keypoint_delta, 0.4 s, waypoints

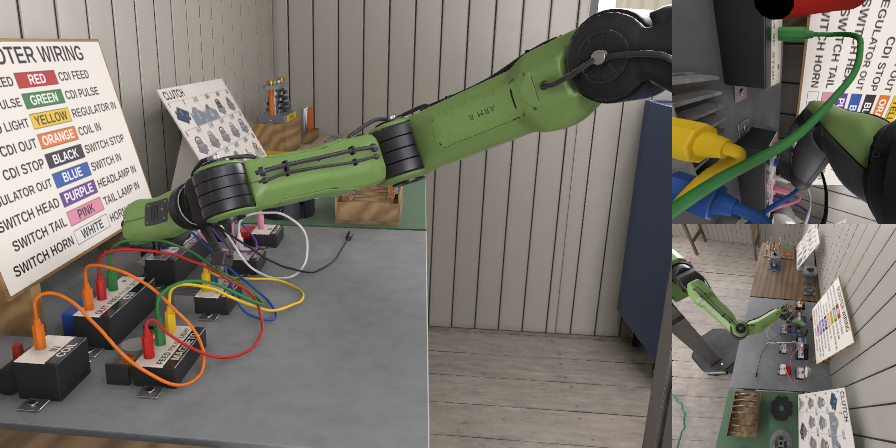R -276 301 922, -15 55 82, -99 -3 -16, 0, tips 16 36 105, 18 57 108, 7 45 63, -10 42 56. Base. Camera 358, 0 28 96, 100 0 0

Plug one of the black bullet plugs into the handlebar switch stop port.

R498504502509501500500501499t504517491i503482489m500500500r500500500 B500500500
